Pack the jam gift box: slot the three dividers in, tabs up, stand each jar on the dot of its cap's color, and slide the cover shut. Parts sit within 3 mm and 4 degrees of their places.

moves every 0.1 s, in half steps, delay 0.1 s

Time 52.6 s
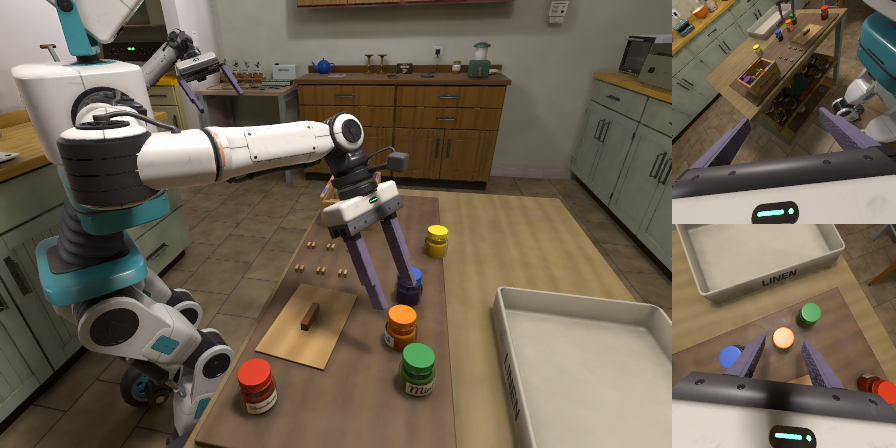C529 R520595362533589468430500428068e436529341 L406550548555565447420522444128e309551577

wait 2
R503520498500502500500
R506542495
R508548494e511510504
R508542494
R505526496
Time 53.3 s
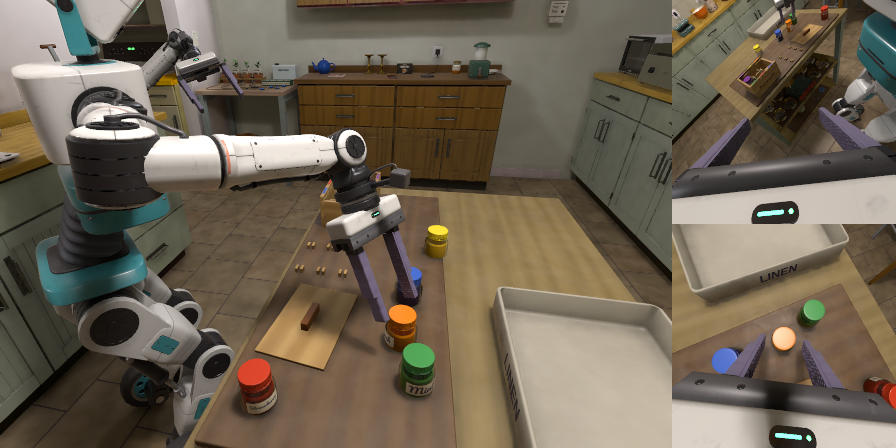C529 R521603361532589468429500429068e438530342 L406550548555565447420522444128e309551577

R500514497498500501470
R500504500
hold
R500502500
hold
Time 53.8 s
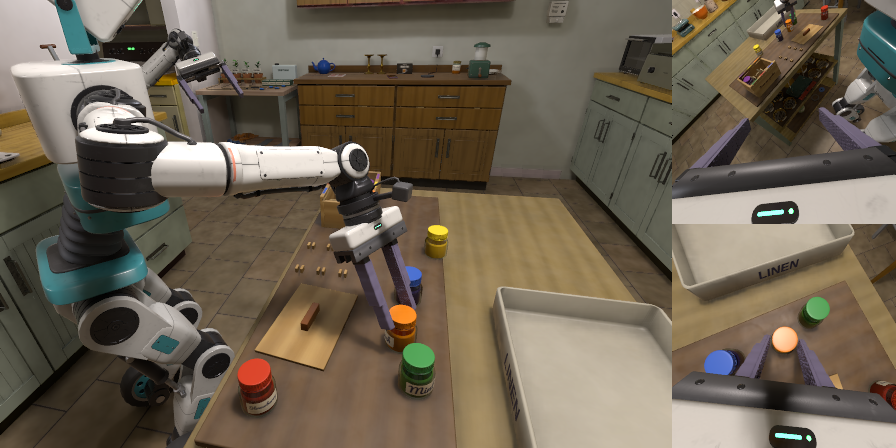C529 R522606361532589467429499429044e439531342 L406550548555565447420522444128e309551577

hold
R500480500500500500493
R499456506500500500504
R499432521502502499500
R494420542500504500500
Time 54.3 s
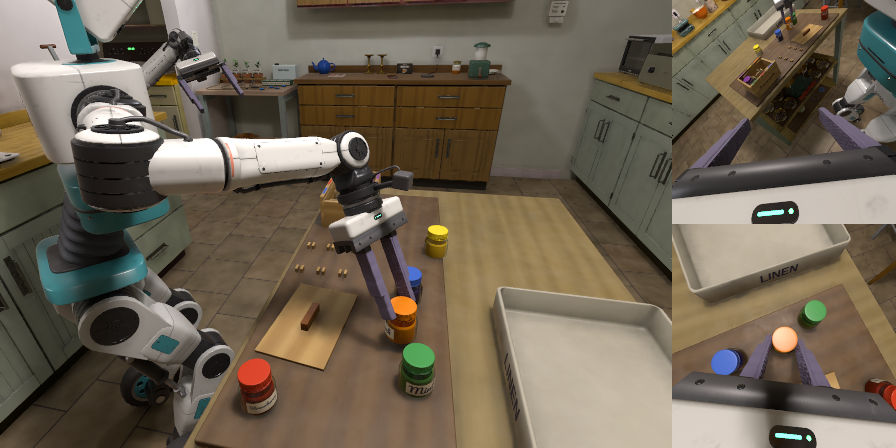C529 R522600362532589468429500429044e438530342 L406550548555565448420522444128e309551577

R493428566500506500500
R492444584499506498500
R491456593499506498500
R490464599500506500500
R489470601500506500500
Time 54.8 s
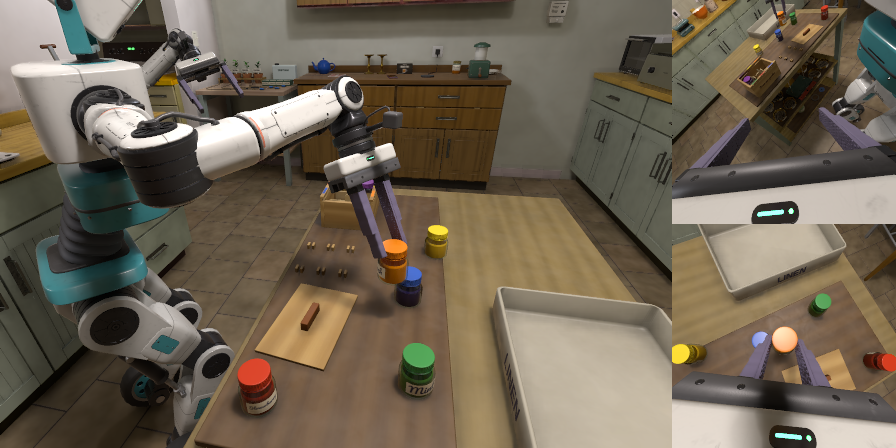C529 R520584382531589466426500433044e448532348 L406550548555565448420522444128e309551577

R489474601500504500500
R488478600500504500500
R488482600500506500500
R491486603500506500500e551490579 Le500500500
R489486604500506500500e541470580
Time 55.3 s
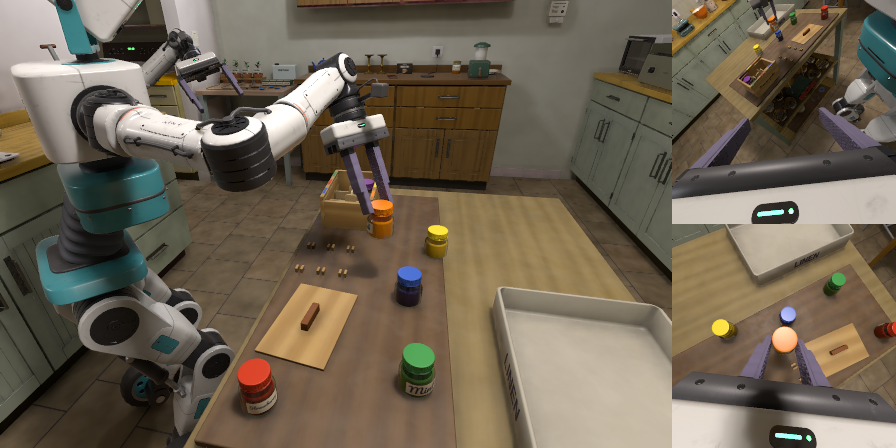C529 R517578410528589464422500437044e464535366 L406550548555565448420522444128e309551577

R488486603502506499500e536460583
R488492603502504499500e531466587
R489494601500504500500e525472589
R488496603500504500500e519466594
R488498605502506499500e510458595
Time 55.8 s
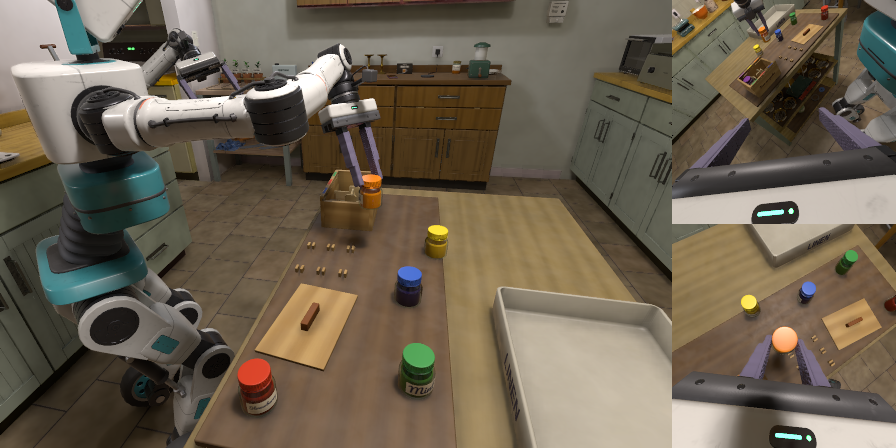C529 R514575441526589462419499442044e476525395 L406550548555565448420522444128e309551577

R488502605502506499500e501452597
R488508603500504500500e493454603
R490512596500504500500e486462597
R493518573e488484573
R495522546502502499500e492500546
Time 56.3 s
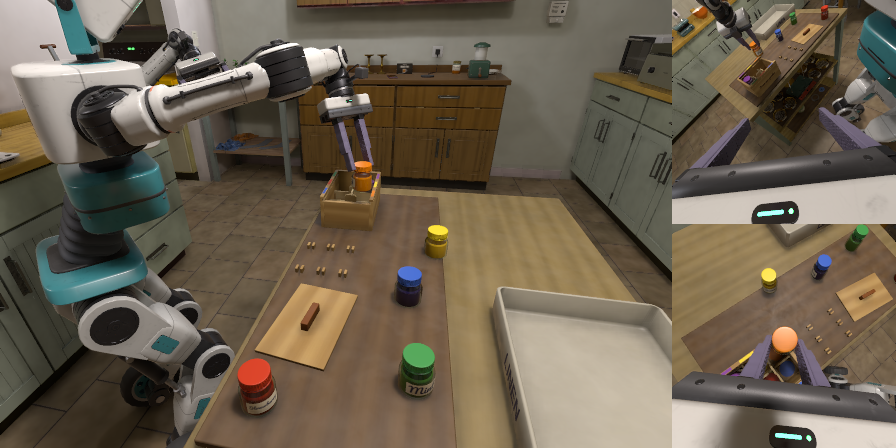C529 R512578467524589461416499446044e474515421 L406551548555565448420522444128e309551577

R497518522e497506522
R500506510
R500500503
hold
hold
hold
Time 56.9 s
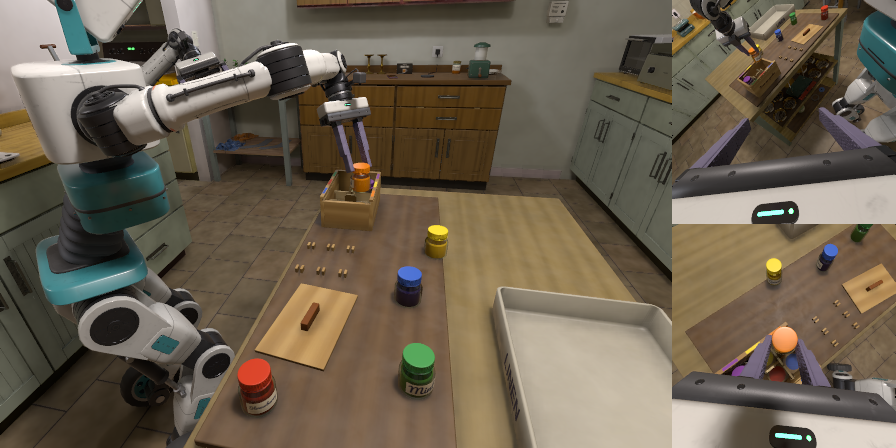C529 R511580470524589462416500446044e474516424 L406550548555565447420522444128e309551577

hold
R497504500
R497512500
R499530498
R500546500
R500558500
R498562501
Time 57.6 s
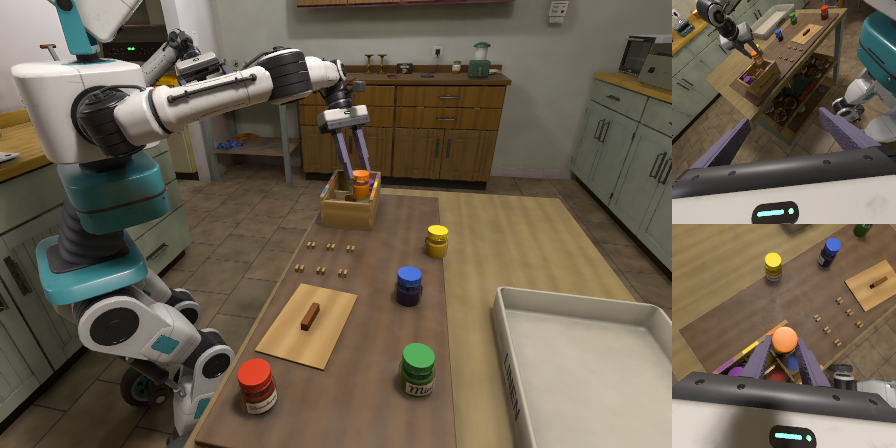C529 R511588470524589461416499446044e475520424 L406550548555565447420522444128e309551577

R500562500
R500556500
R500542500
R500526500
R500512500
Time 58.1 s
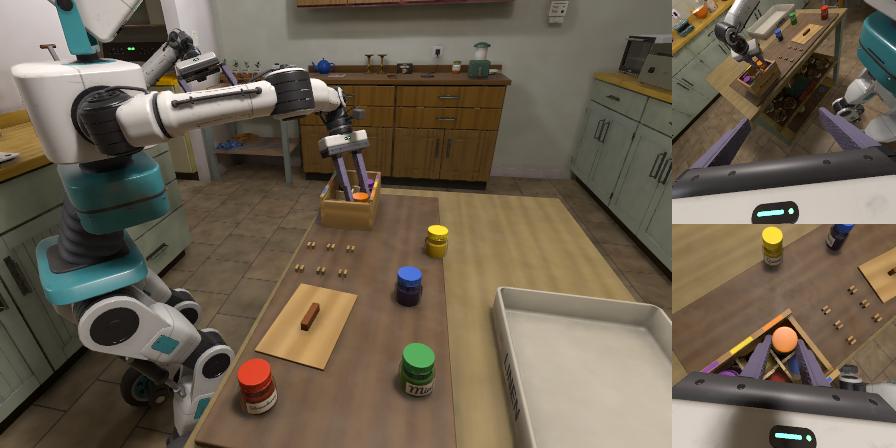C529 R511603470524589461416499446044e475526425 L406550548555565447420522444128e309551577

hold
hold
R498502501500498500510
R498502501500498500504
hold
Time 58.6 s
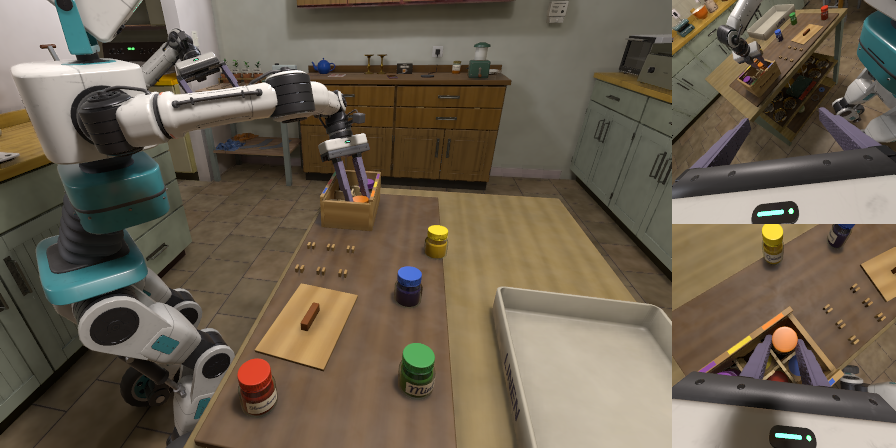C529 R511604470525589461416500446044e475527425 L406550548555565447420522444128e309551577

hold
hold
hold
hold
hold
R500486500
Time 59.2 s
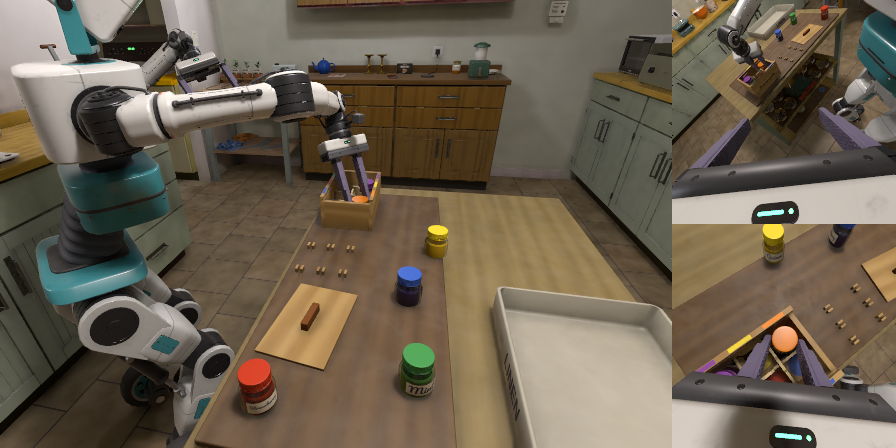C529 R511604470525589462416500445048e475527425 L406550548555565447420522444128e309551577

R502468499
R500446500
R501432494500502500520
R505432464502502503500
R509442430506500505500
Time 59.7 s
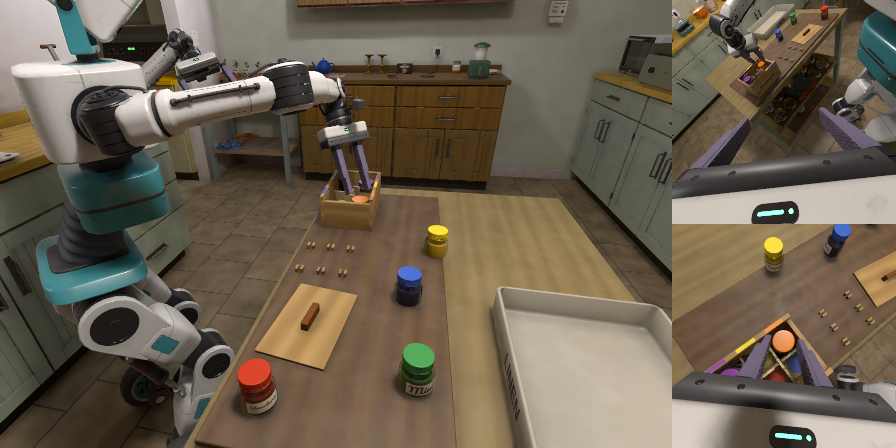C529 R511594469525589462416500446048e475522423 L406550548555565447420522444128e309551577

R513462405509500506500
R514478396510500507500
R514488393509500508500
R513492392508500507500e480504389
R513496392508500507500
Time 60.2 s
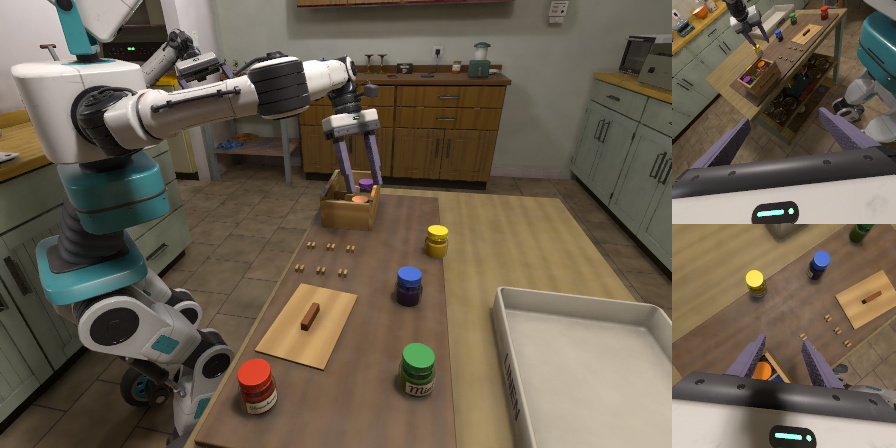C529 R514584442519594470416500445068e473519389 L406550548555565447420522444128e309551577

R513498392508502507500
R514500391508502507500
R514500391508500507500
R514502391508500507500
R514504391508500507500
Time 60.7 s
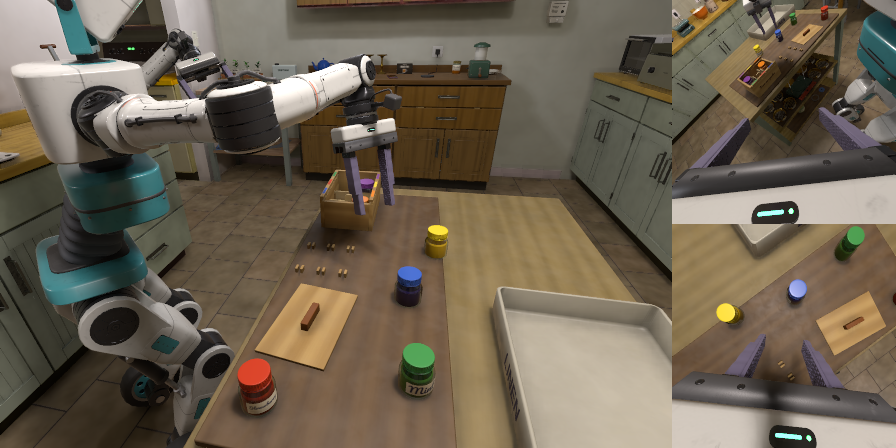C529 R517583415514596478416500446068e465525368 L406550548555565447420522444128e309551577

R514506391509500506500
R514508391508500504500
R514508391506502505500
R514510393508502507500
R514512393508500507500
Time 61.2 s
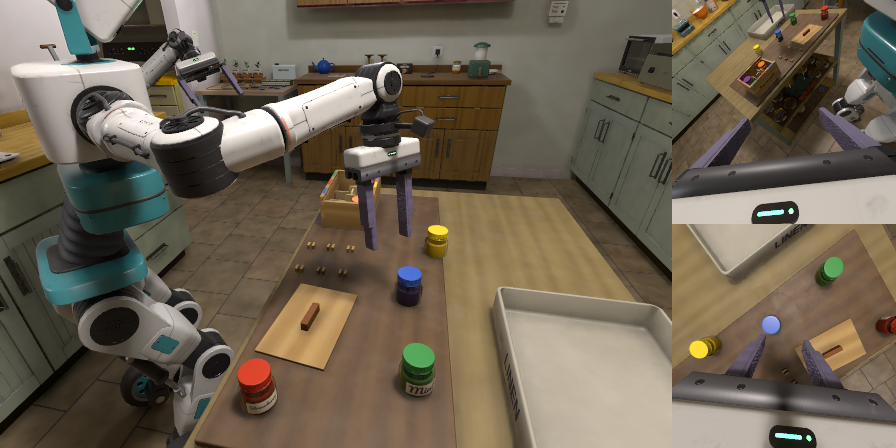C529 R521585382508599487416500446068e452533351 L406550548555565447420522444128e309551577

R514514391508500504500
R514514391508500504500
R513516392506500505500
R514522393508500507500
R515528401506500505500
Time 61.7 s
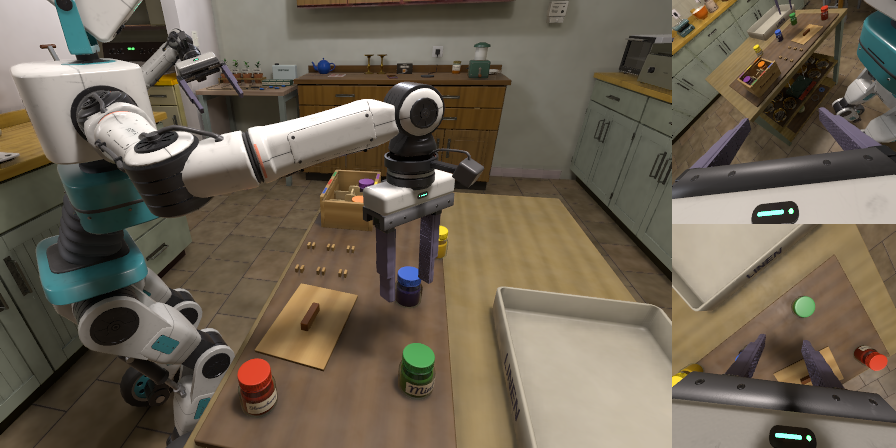C529 R524589352502600496416500446068e449535349 L406550548555565447420522444128e309551577

R512530423504500502500
R508528448501500502500
R505518474
R504508489
hold
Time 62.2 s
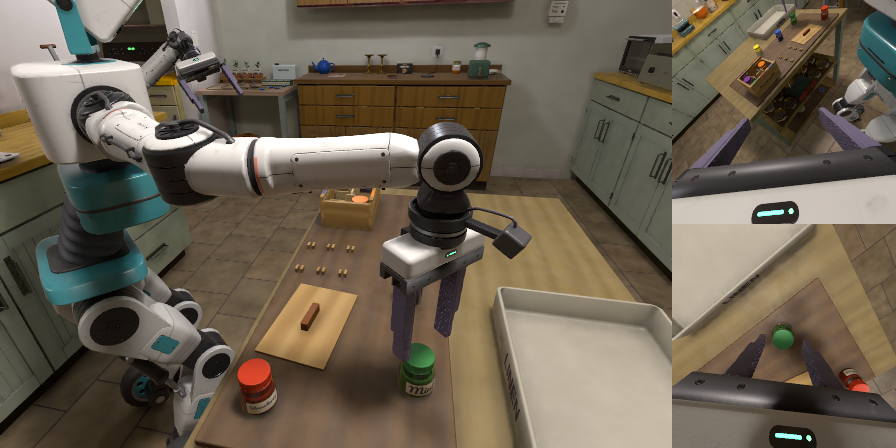C529 R525596337499600500416500446068e452533352 L406550548555565448420522444128e309551577

hold
hold
hold
hold
R501520502
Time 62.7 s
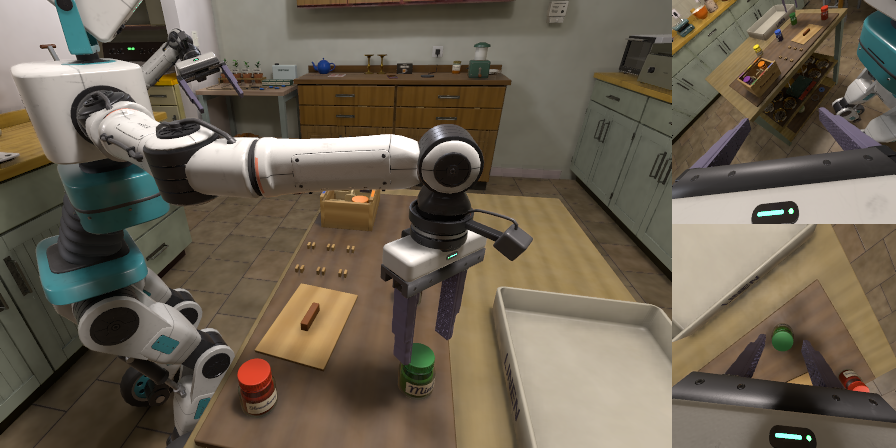C529 R526596337500600500416499446068e453533352 L406550548555565447420522444128e309551577

R501538502
R501542502
R501534502
R501522502
R500512500502500499470
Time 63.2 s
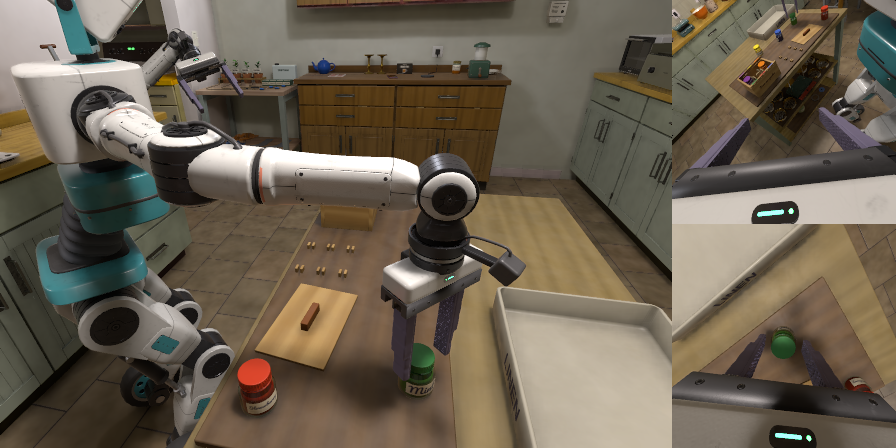C529 R526605337500600500416499446068e453534352 L406550548555565447420522444128e309551577

hold
R500502500
hold
hold
hold
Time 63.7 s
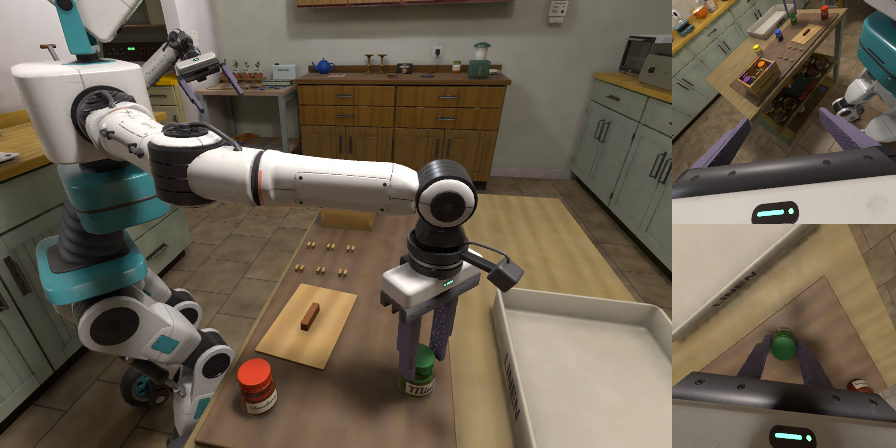C529 R526606337500600500416500446044e453534352 L406550548555565447420522444128e309551577

hold
hold
R500500500500500500493
R500500500500500500504
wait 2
R500478500
R499456506
R494442532
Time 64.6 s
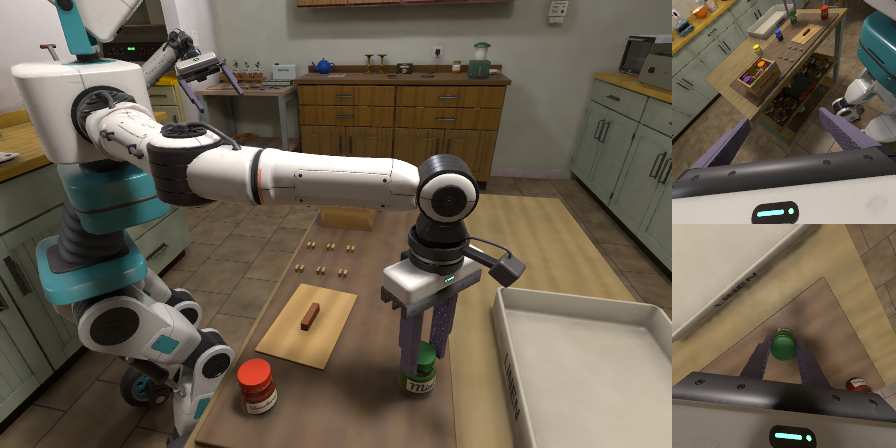C529 R526601337500600500416500446044e452534352 L406550548555565448420522444128e309551577

R490436563
R487444585
R484458598
R482470602
R482474605
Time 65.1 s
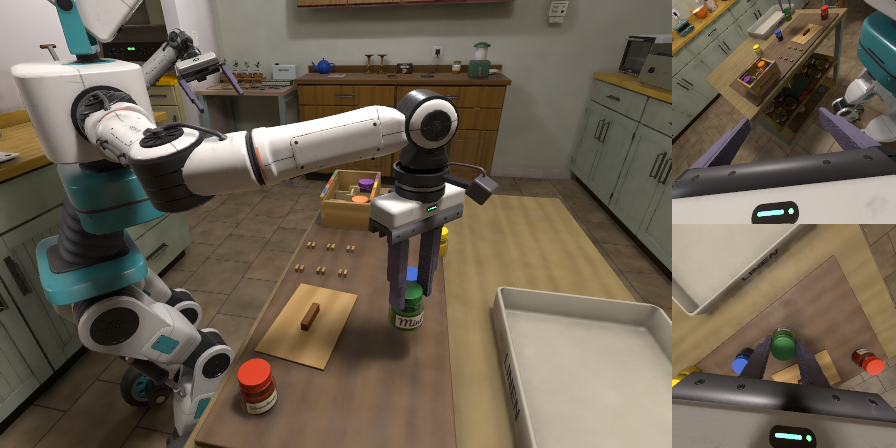C529 R523588360501600499416500446044e450534349 L406550548555565447420522444128e309551577

R483478606
R484478608
R483480606
R483482606
R485484605
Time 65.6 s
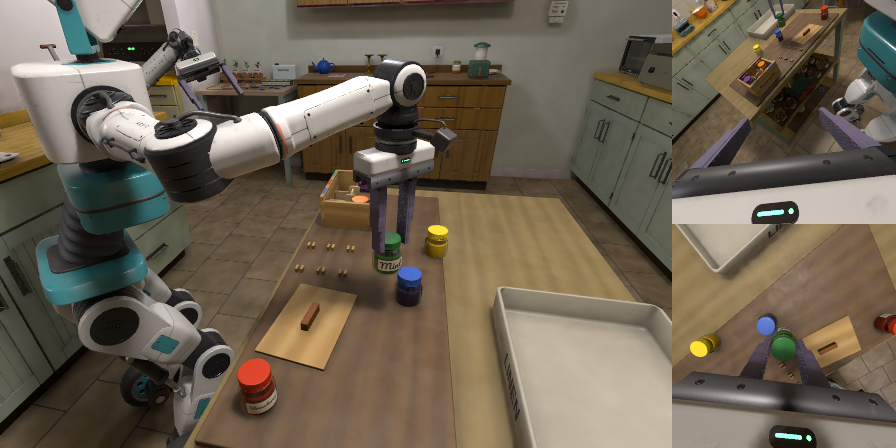C529 R519583389500600500416500446044e455532354 L406550548555565448420522444128e309551577

R484484608
R484486608e532478541
R483488606e530472542
R485486605e532476548
R485488605
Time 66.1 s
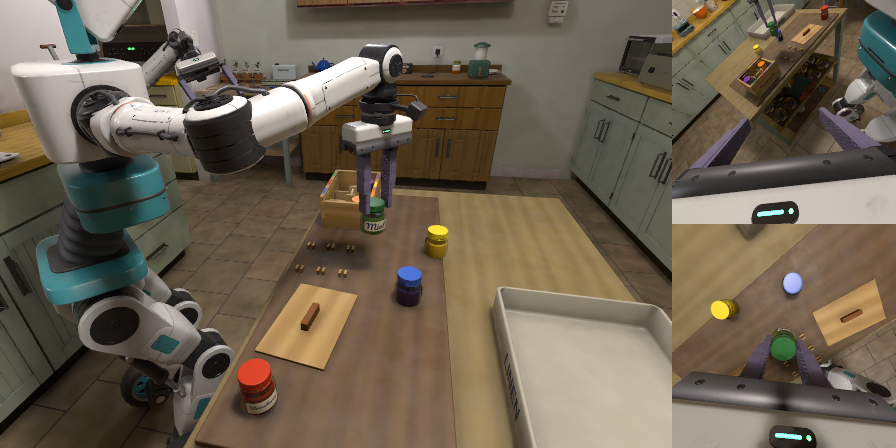C529 R515579418500600500416500446044e464526365 L406551548555565448420522444128e309551577

R484490608
R483490606
R483490606
R485492605
R483494606
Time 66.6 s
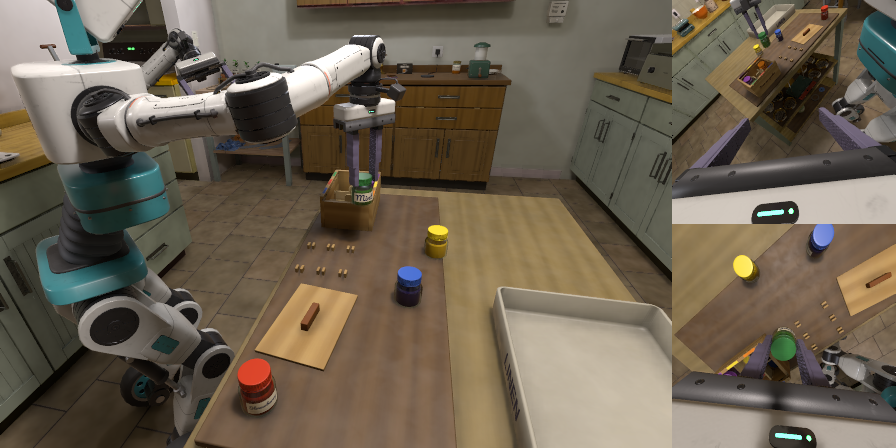C529 R511577447500600500416500446044e472522384 L406550548555565448420522444128e309551577

R484494608
R484494608e513480589
R485496605
R486498607
R483502606
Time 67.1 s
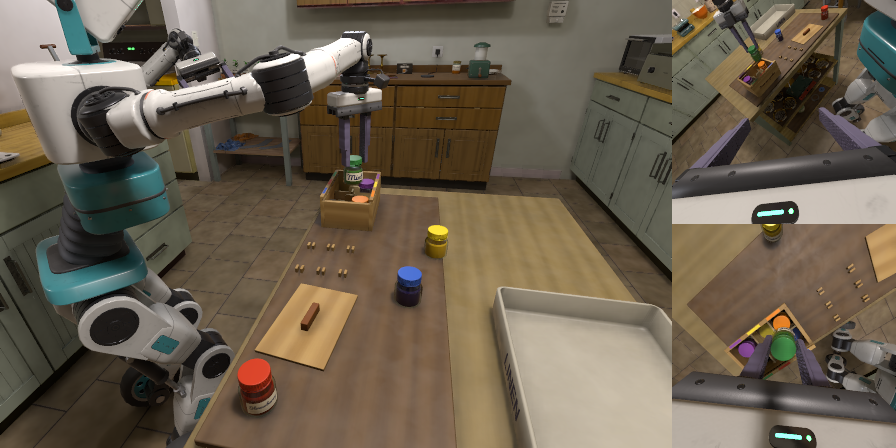C529 R507576476499600500416499446044e476518409 L406550548555565448420522444128e309551577

R483504606
R485508602
R490514579
R493518553
R498514527
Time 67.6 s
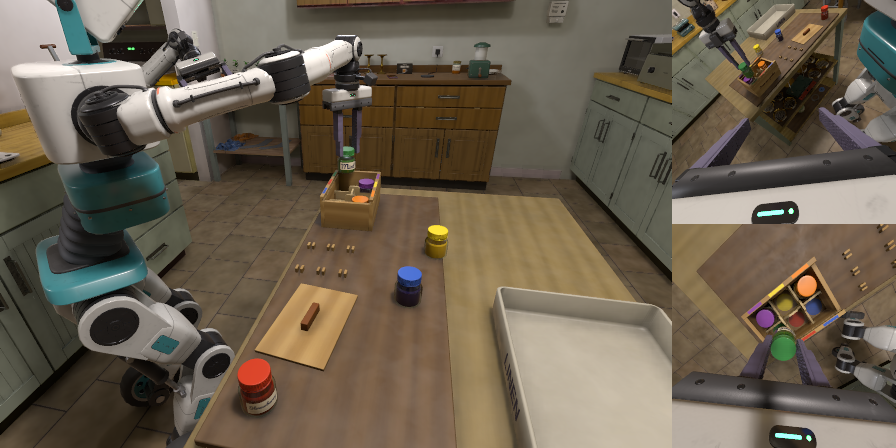C529 R504579499500600500416499446044e473519430 L406551548555565448420522444128e309551577

R500506510
hold
R500498500
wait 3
R499504498
R497512500
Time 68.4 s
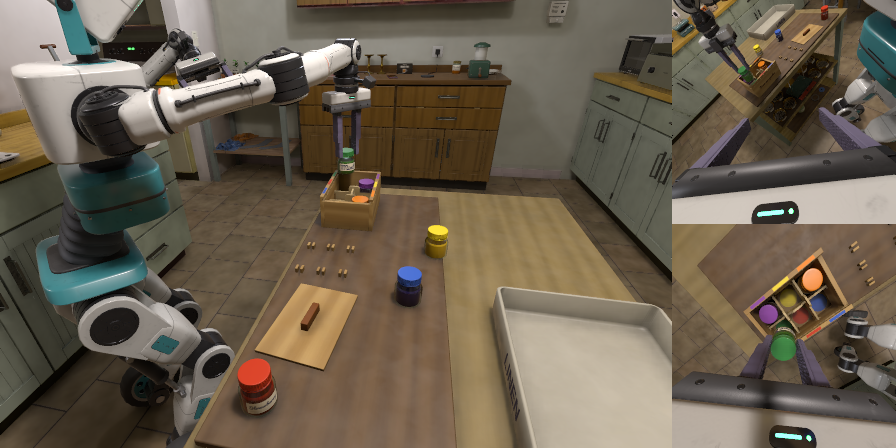C529 R504581501500600500416500446044e472520433 L406550548555565447420522444128e309551577

R499530498
R500546500
R500558500
R500562500
R500562500
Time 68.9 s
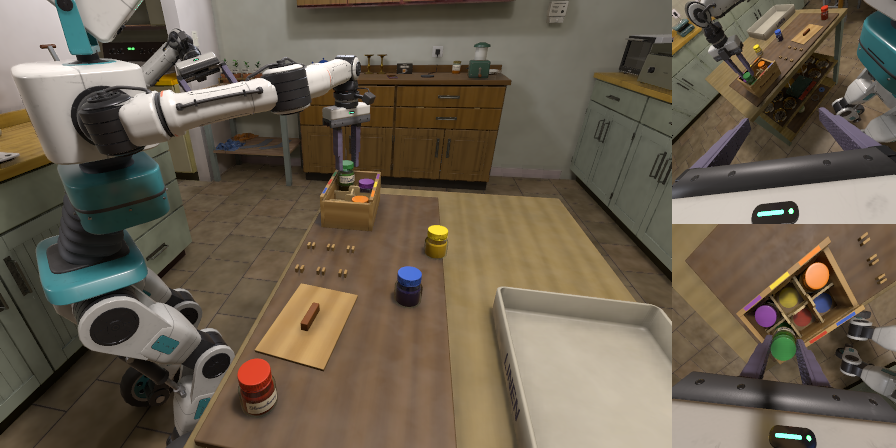C529 R504592501500600500416500446044e473524432 L406550548555565447420522444128e309551577

R500556500
R500542500
R498526501
R499512498
R500502500
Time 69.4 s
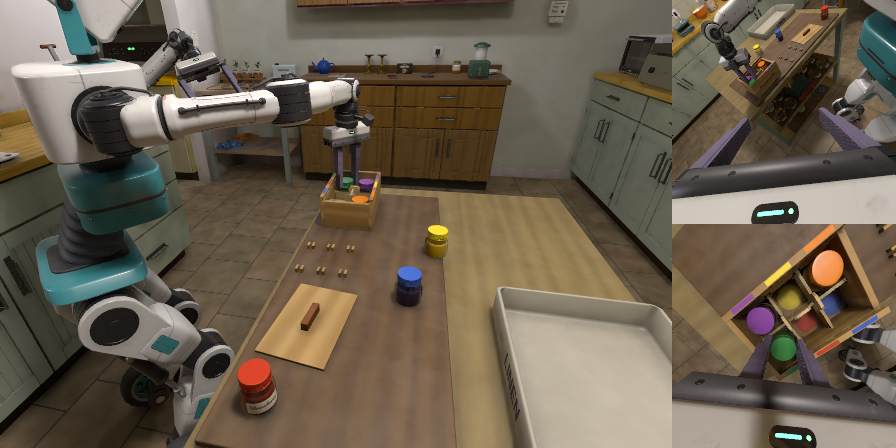C529 R504604501500600500416500446044e474531432 L406550548555565447420522444128e309551577

hold
hold
R500500500500498500510
R500500500500498500503
R500500500500500500500
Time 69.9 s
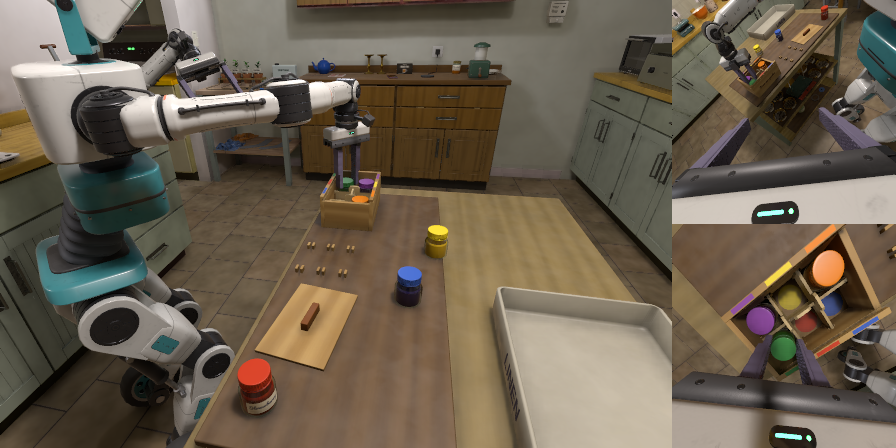C529 R504604501500600500416500445044e474531432 L406550548555565447420522444128e309551577

hold
hold
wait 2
R500486500
R500470500
R500448500
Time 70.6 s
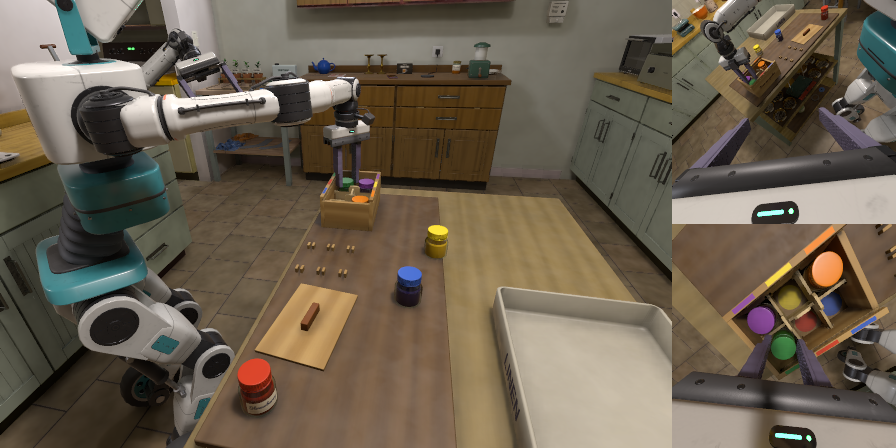C529 R504601501500600500416500446047e474529432 L406550548555565447420522444128e309551577

R502432496499498498521
R518428471494490492500
R538436441489478486500
R554456419488474481500
R562476410487472480500
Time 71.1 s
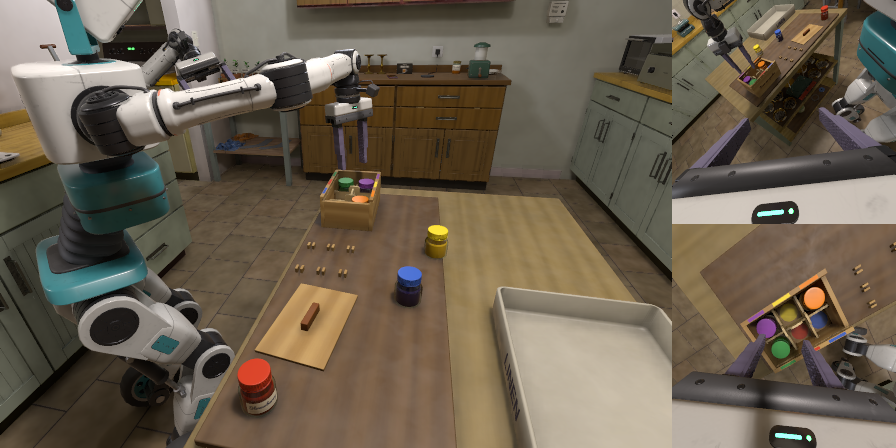C529 R511584490510599495424504435068e475521424 L406550548555565447420522444128e309551577

R565490405485472481500e508486428
R565496405485472481500e505488428
R565500405485474481500
R565504405485474481500
R565508407488472481500
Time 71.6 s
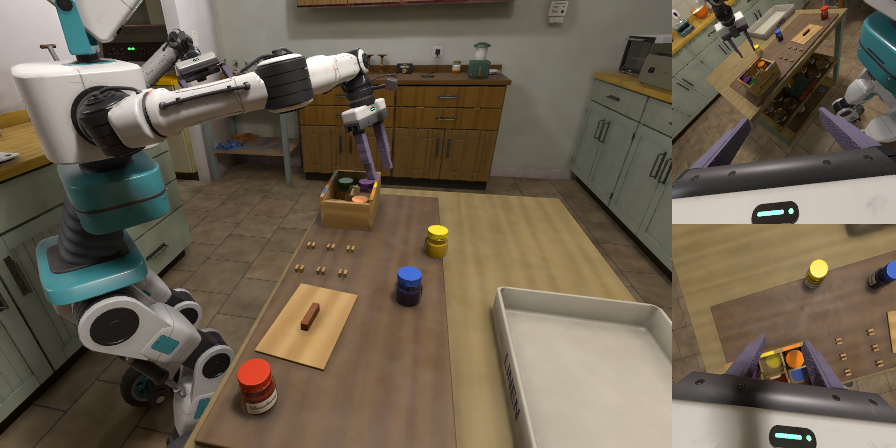C529 R529583464530594487445506417068e476519405 L406550548555565447420522444128e309551577

R565512407488472481500
R565516407487474480500
R565518410487474480500
R563524411485472481500e485514434
R561530418487474483500
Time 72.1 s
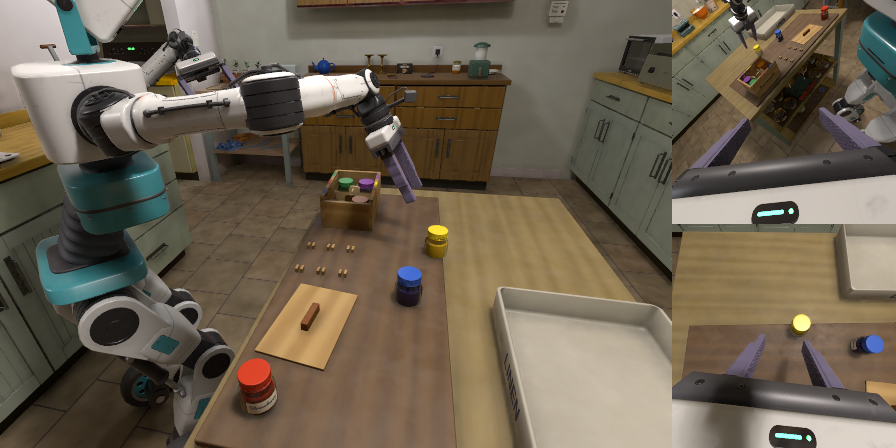C529 R546588438550586486469503405068e473523384 L406550548555565447420522444128e309551577

R549532439492482486500
R534532462496490491500
R518520481496494495500
R507508492
R500502497
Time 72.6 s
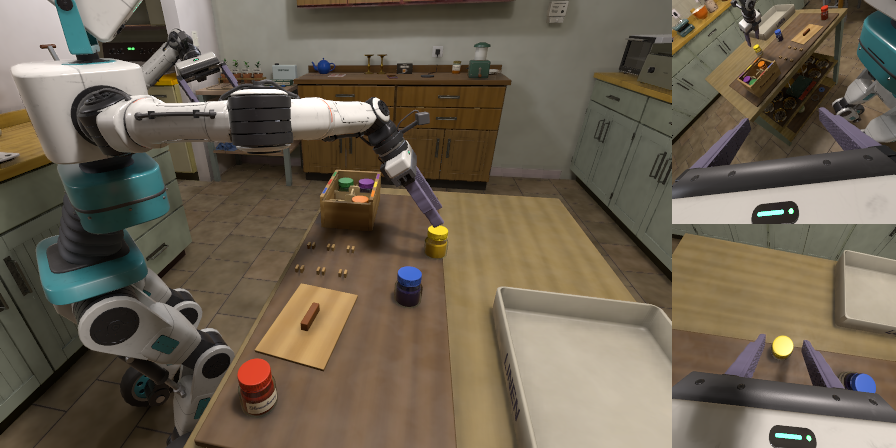C529 R554594428557581488480499402068e471527378 L406550548555565447420522444128e309551577

hold
hold
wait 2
R506518501
R510536500
R512542499
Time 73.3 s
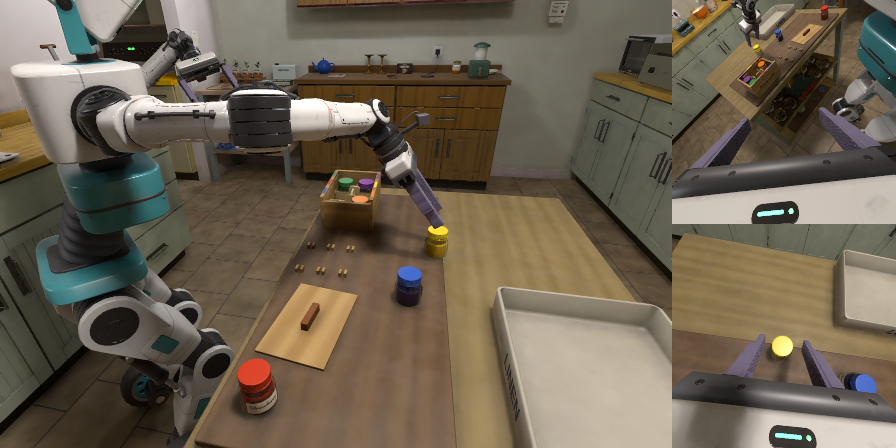C529 R554596428557581488479500402068e471527378 L406550548555565447420522444128e309551577

R510536497
R506522498
R503512500502500499470
hold
R500504500
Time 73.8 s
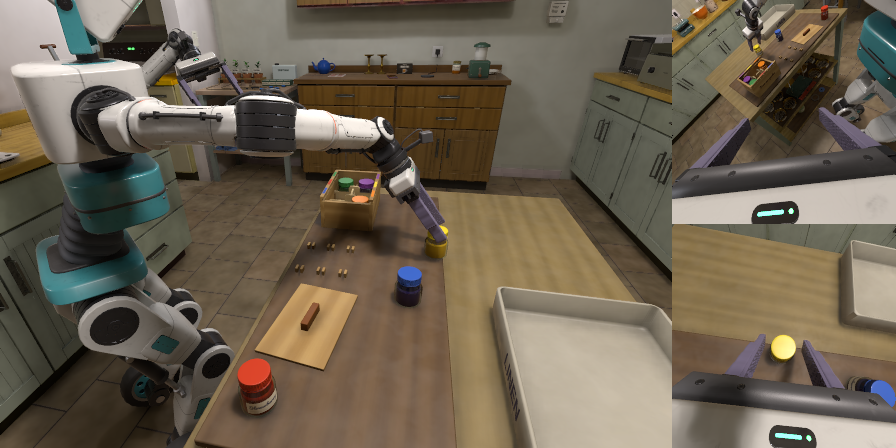C529 R556604428558581488479500402068e472530380 L406550548555565447420522444128e309551577

hold
hold
hold
R498480501500500500493
R497456502500500500504
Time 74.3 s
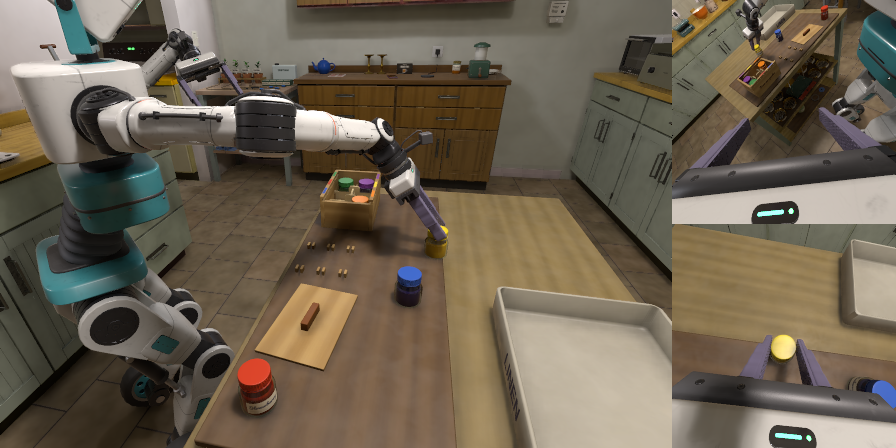C529 R556603428558581488479500402044e472529379 L406550548555565447420522444128e309551577

R486430521
R470420540e501468512
R458426560
R448440573
R442452579
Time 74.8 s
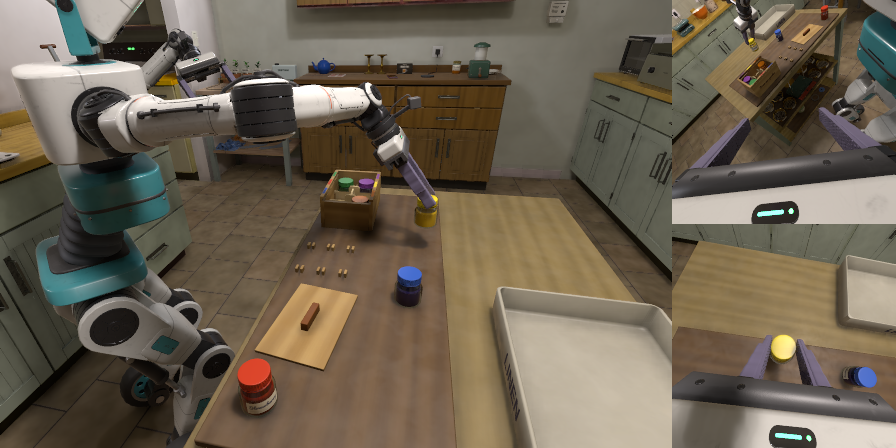C529 R548585440558581488479500402044e472523383 L406550548555565447420522444128e309551577

R439460582
R439466585
R439472585
R437478586e506474571
R437484586e503474573
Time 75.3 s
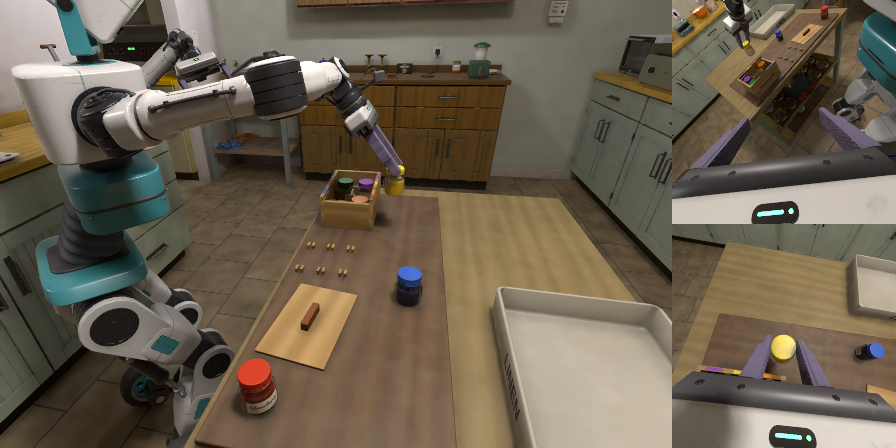C529 R533577461558581488479500402044e475518395 L406550548555565447420522444128e309551577

R437490589
R439500585
R453512564
R472520539500500500500
R487516520
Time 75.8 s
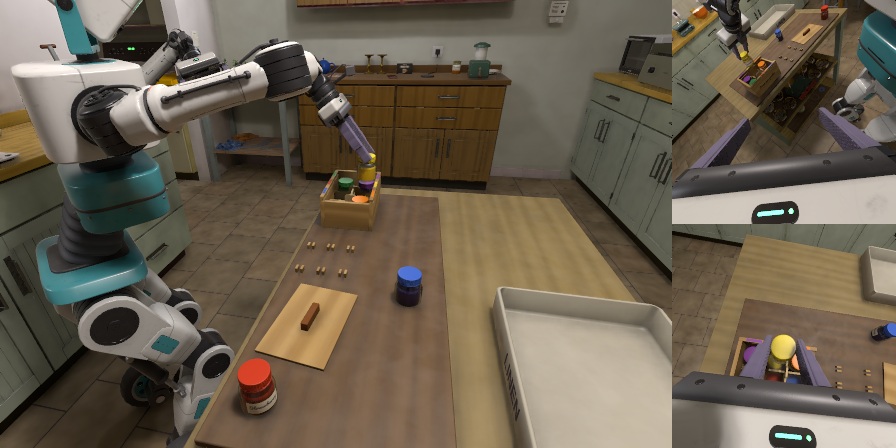C529 R518577482558581487479500402044e475515416 L406551548555565448420522444128e309551577

R494508509
hold
hold
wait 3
R499504498
R500512497
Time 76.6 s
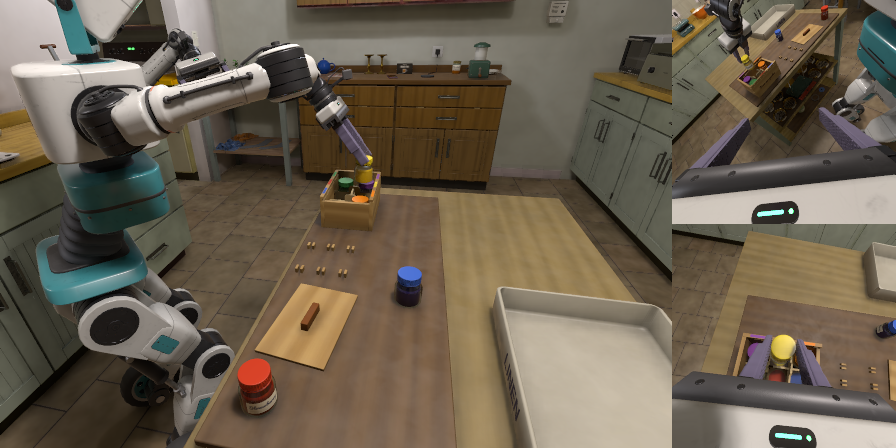C529 R517579484558581488479500402044e475516417 L406550548555565447420522444128e309551577

R500530497
R499548498
R500560500
R500562500
R498560501e502520506
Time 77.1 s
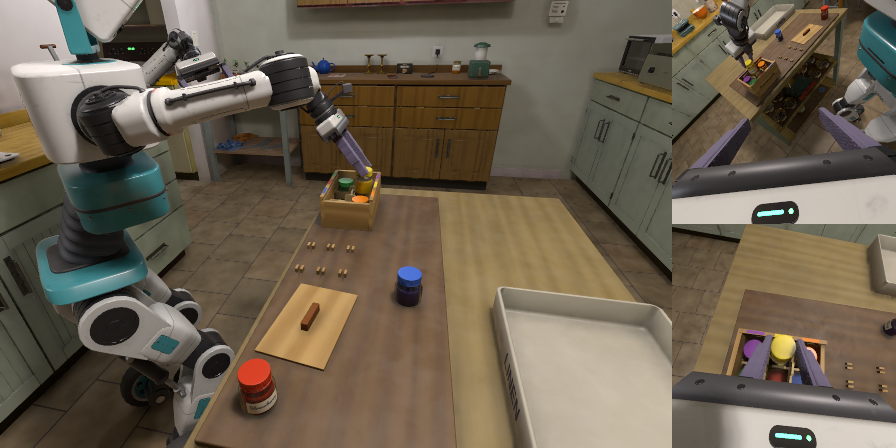C529 R517590483558581487479500402044e476522418 L406550548555565447420522444128e309551577

R498558501
R500544500
R500528500
R498510501
hold
